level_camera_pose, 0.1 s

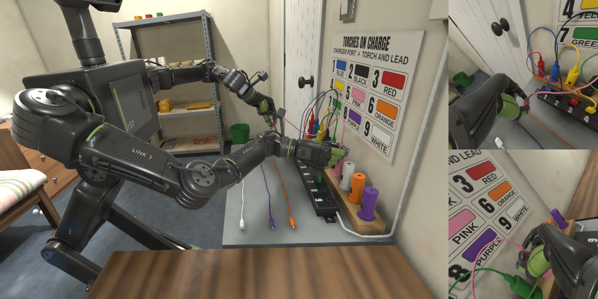R 310 319 576, 96 17 23, 24 -6 -97, 2, tips 19 34 107, 19 56 108, 7 45 63, -10 43 56, -22 42 52. L 154 310 831, 29 93 -24, -63 0 -78, 4, tips 12 -33 125, 16 -60 126, 6 -45 64, -11 -43 57, -22 -41 52. Base. Camera 1241, -5 44 90, 99 11 0
R578580394596517523524494403002t500500500i500500500m500500500r500500500l500500500 L539578458529593476437500422004t500500500i500500500m500500500r500500500l500500500 B500500500

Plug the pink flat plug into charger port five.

R578581394596518523524493403000t499506497i501495497r500499501 L539578458529593476437500422000t501490497i500510497
